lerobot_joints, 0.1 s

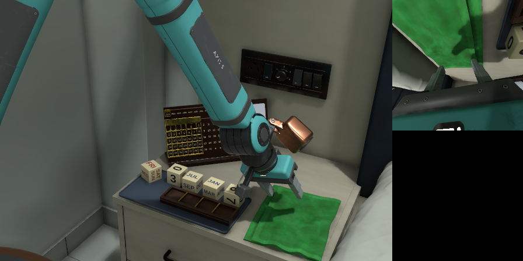R joints 49 24 126 -34 -5 -1, 547 -538 62, 41 -39 -83, 29 91 -29, 63. Camera -389 -588 706, 85 24 -47, 28 -96 1
{"j1.pos": 48.7, "j2.pos": 24.0, "j3.pos": 125.8, "j4.pos": -34.4, "j5.pos": -5.0, "j6.pos": -0.7, "grip.pos": 57}

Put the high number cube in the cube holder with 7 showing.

{"j1.pos": 46.7, "j2.pos": 23.5, "j3.pos": 124.5, "j4.pos": -26.9, "j5.pos": 3.1, "j6.pos": -15.6, "grip.pos": 57}
